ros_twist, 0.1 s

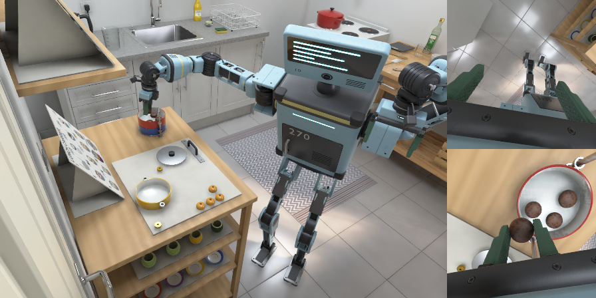R 291 -750 151, 5 -13 -99, -94 -35 0, 36. L 341 266 434, 0 0 -100, 0 -100 0, 110. Base. Camera 1240 226 970, -69 -39 -62, -53 84 6

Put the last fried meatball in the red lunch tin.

right_twist: {linear: {x: -0.112, y: -0.178, z: -0.026}, angular: {x: 0.00, y: 0.00, z: 0.00}}
right_gripper: {position: 0.034}
left_twist: {linear: {x: 0.000, y: 0.000, z: 0.000}, angular: {x: 0.00, y: 0.00, z: 0.00}}
left_gripper: {position: 0.110}
cmd_vel: {linear: {x: 0.000, y: 0.000}, angular: {z: 0.00}}
